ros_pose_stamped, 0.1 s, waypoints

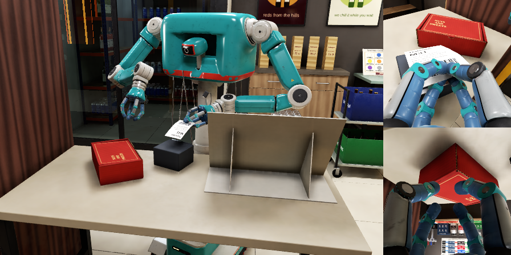R 427 -138 152, 56 8 -82, 46 79 39, 29, tips 0 -21 123, 21 0 123, 0 21 123, -21 0 123. L 355 102 151, 86 -46 -24, -12 -64 76, 0, tips 0 6 122, 7 0 123, 0 -6 123, -7 0 123. Base. Camera 1401 771 535, -81 -50 -31, -53 85 1
right_pose: {position: {x: 0.4275, y: -0.1375, z: 0.1522}, orientation: {x: 0.293, y: 0.909, z: 0.130, w: 0.266}}
right_gripper: {position: 0.0288}
right_thumb: {thumb_x: 0.0000, thumb_y: -0.0214, thumb_z: 0.1232}
right_index: {index_x: 0.0214, index_y: 0.0000, index_z: 0.1229}
right_middle: {middle_x: 0.0000, middle_y: 0.0208, middle_z: 0.1232}
right_ring: {ring_x: -0.0208, ring_y: 0.0000, ring_z: 0.1233}
left_pose: {position: {x: 0.3547, y: 0.1023, z: 0.1511}, orientation: {x: 0.771, y: 0.161, z: 0.473, w: 0.395}}
left_gripper: {position: 0.0000}
left_thumb: {thumb_x: 0.0000, thumb_y: 0.0064, thumb_z: 0.1218}
left_index: {index_x: 0.0073, index_y: 0.0000, index_z: 0.1226}
left_middle: {middle_x: 0.0000, middle_y: -0.0058, middle_z: 0.1231}
left_ring: {ring_x: -0.0070, ring_y: 0.0000, ring_z: 0.1229}
base: {forward: 0.0000, left: 0.0000, turn_left: 0.000}

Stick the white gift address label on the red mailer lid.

right_pose: {position: {x: 0.4273, y: -0.1381, z: 0.1521}, orientation: {x: 0.293, y: 0.909, z: 0.130, w: 0.266}}
right_gripper: {position: 0.0291}
right_thumb: {thumb_x: 0.0000, thumb_y: -0.0215, thumb_z: 0.1232}
right_index: {index_x: 0.0213, index_y: 0.0000, index_z: 0.1236}
right_middle: {middle_x: 0.0000, middle_y: 0.0211, middle_z: 0.1234}
right_ring: {ring_x: -0.0212, ring_y: 0.0000, ring_z: 0.1234}
left_pose: {position: {x: 0.3544, y: 0.1023, z: 0.1542}, orientation: {x: 0.770, y: 0.162, z: 0.473, w: 0.395}}
left_thumb: {thumb_x: 0.0000, thumb_y: -0.0010, thumb_z: 0.1172}
left_index: {index_x: -0.0049, index_y: -0.0010, index_z: 0.1155}
left_middle: {middle_x: 0.0000, middle_y: 0.0083, middle_z: 0.1143}
left_ring: {ring_x: 0.0072, ring_y: 0.0000, ring_z: 0.1140}
base: {forward: 0.0008, left: 0.0000, turn_left: 0.000}
